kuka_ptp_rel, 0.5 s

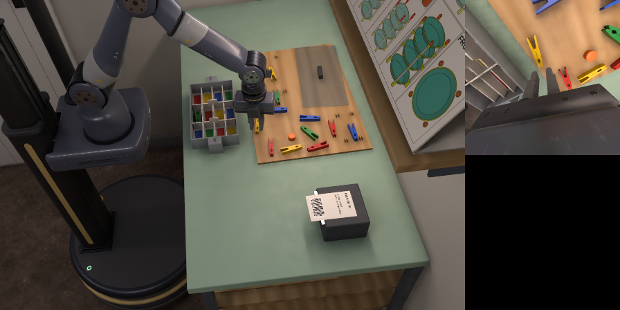R joints 11 41 86 0 53 93, 519 -85 895, 1 0 -100, 97 -24 1, 17. Torso joints 494. Base. Camera 458 -1029 1922, -1 63 -77, 99 -8 -8

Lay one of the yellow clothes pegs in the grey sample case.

PTP_REL {A1 0.22, A2 2.19, A3 1.10, A4 0.61, A5 -3.37, A6 -0.62}
